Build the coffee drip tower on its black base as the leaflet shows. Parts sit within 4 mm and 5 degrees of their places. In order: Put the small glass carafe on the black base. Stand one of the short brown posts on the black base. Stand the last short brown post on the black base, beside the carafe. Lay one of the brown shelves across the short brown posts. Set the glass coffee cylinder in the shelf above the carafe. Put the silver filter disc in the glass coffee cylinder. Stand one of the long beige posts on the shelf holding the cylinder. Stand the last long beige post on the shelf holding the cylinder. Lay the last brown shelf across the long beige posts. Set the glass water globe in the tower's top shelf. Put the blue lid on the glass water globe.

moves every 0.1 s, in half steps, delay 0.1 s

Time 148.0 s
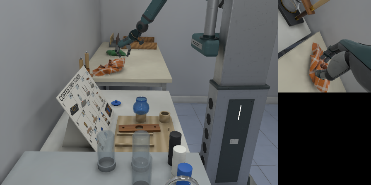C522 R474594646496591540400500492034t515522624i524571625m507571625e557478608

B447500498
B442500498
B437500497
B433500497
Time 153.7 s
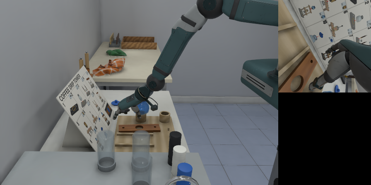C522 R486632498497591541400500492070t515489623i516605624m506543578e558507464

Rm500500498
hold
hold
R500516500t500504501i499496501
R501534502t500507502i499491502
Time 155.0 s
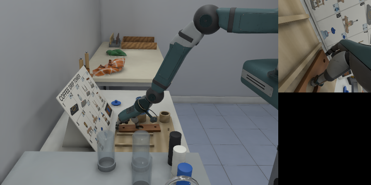C522 R486645498497591541400500493054t515499625i515593626m506543573e556520464

Rt501497499
hold
Rt500506500i500495500
Rt500508501
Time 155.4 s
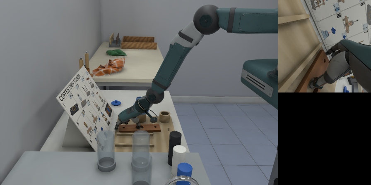C522 R486646498497591541400500492062t515494624i515599626m506543574e556520464

hold
Rt500507501i500496500
Ri500495500
hold
Rt501502500i501498500
Rt501510501i501491501m500500498
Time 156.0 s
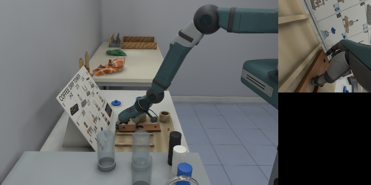C522 R486645498497591541400500493051t514501625i515592625m506543574e556520464

Rt501518500i501483501m500500497
Rt501521500i501480500m500500497
Rt502521500i501480500m500500497
Rt502520499m500500497
Rm500500497
Rm500500497
hold
R500490500m500500497
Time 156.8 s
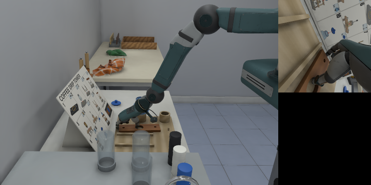C522 R486645498497591541400500492049t514503625i515590626m506543568e556520464

R500470500
R500446493500498500500m500500497
R504432481
R508426461500494500500
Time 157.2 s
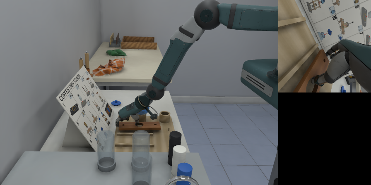C522 R486642498497591541400500492049t515503625i515590626m506543566e557514464

R514428438500490500500t500520500m500501499
R518434420499488498500
R521438413499486498500
R521442409499484498500
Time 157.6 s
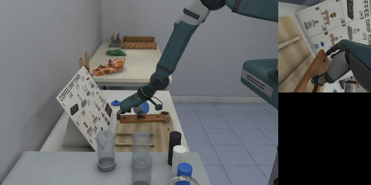C522 R488627488494591541401499487049t515503625i515590626m506544564e558498458

R520442407499484498500
R521446409499484498500
R519448410500484500500
R516464419500486500500
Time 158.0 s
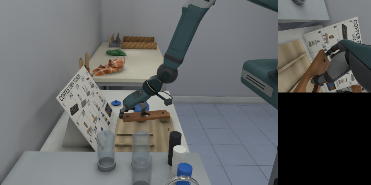C522 R492615469490591540403500476049t515503625i515590626m506544563e561484448

R514486435499488498500
R508500458499492498500
R504502481
hold
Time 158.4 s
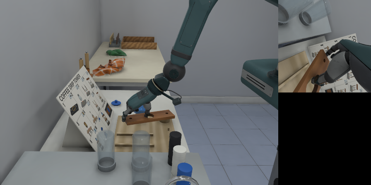C522 R495609454487591539406500467049t515503625i515590626m506544563e562478441

hold
hold
B501500500
B506500500
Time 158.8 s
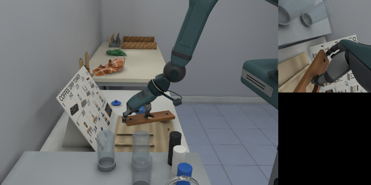C522 R495609453486591538406500466049t515503625i515590626m506544563e562478441

B513500500
Rt499520499m500501499 B521500501
R499500503 B528500501
B535500501
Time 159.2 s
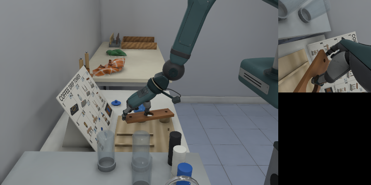C522 R495609459486591538406500466049t515503625i515590626m506545563e562478445

B541500501
B546500501
B552500502
B557500502
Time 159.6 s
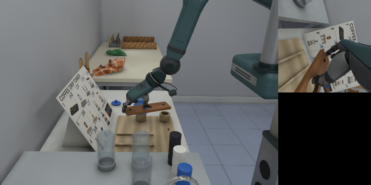C522 R494609476486591538406500466049t514503625i515591626m506545563e561478462

B562500502
B565500502
B569500502
B572500502
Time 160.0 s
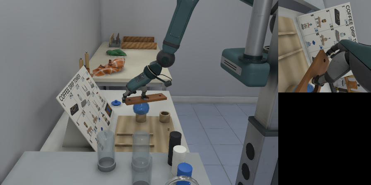C522 R493609501486591538406500466049t514503625i515591626m506545563e560478486

B574500502
B575500502
B576500502
B576500502
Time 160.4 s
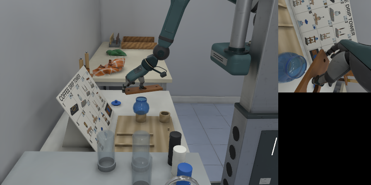C522 R491609528486591538406500465049t514503625i515591626m506545563e558478516

B575500502
B573500502
B572500502
B569500502
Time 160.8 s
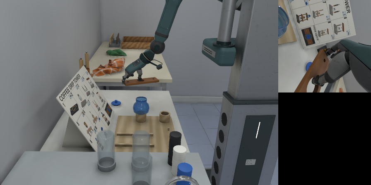C522 R489609559486591538406500465049t514503625i515591626m506545563e556478547

B565500502
B561500502
B557500502
B552500501
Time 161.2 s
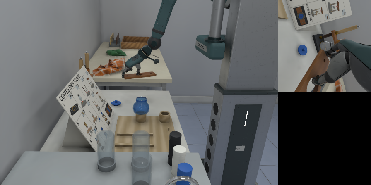C522 R487609588486591538407500464049t514503625i515591626m506545563e554478575

B546500501
B539500501
B533500501
B527500501
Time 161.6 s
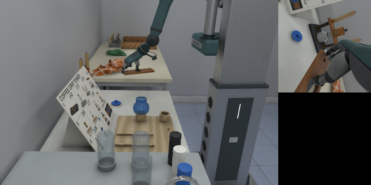C522 R485609606485591538407500464049t514503625i515591626m506545563e552478594

B520500500
B513500500
hold
hold
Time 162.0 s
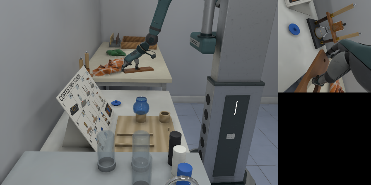C522 R484609614485591538407500464049t514503625i515591626m506545563e552478603

Rt502520500
hold
hold
R511510484500496500500
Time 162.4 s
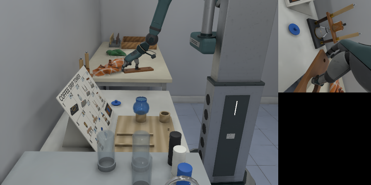C522 R485609613485591538407500464049t515503625i515591626m506545563e552478603

R524522463500494500500
R541536441500488500500
R551546427500486500500
R556552417499482498500
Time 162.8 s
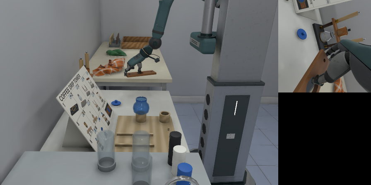C522 R489613607483591537408500460049t515503625i515591626m506545563e550480600

R557552414499482498500
R558552411500480500500t500520499
R559554410500478500500
R557554414500478500500
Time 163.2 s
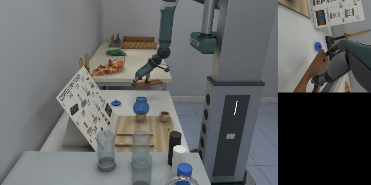C522 R502626587478591534416500446049t515503625i515591626m506545563e547487590

R554554421499480498500
R544546434499484498500
R531536452499488498500
R516520473500492500500
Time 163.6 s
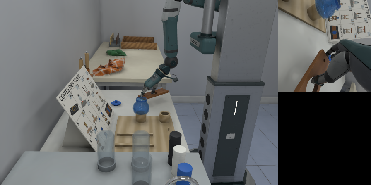C522 R512636573474592531423500436049t515504625i515591626m506545563e544497578

hold
R502500496
R502498499
R502502499
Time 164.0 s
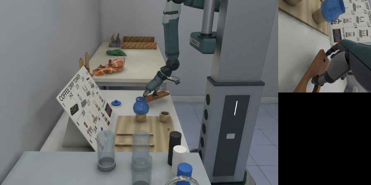C522 R513638570473591530425500434049t515504625i515591626m506545563e544500576

R500514500500498500500
R500528500503498501500
R500538500
R502538499501498502500
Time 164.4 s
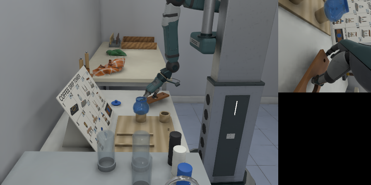C522 R513641570473591531426501433049t515504625i515591626m506545563e543503575

R502532499
R502522499500500500500t499520499
R500512500
hold
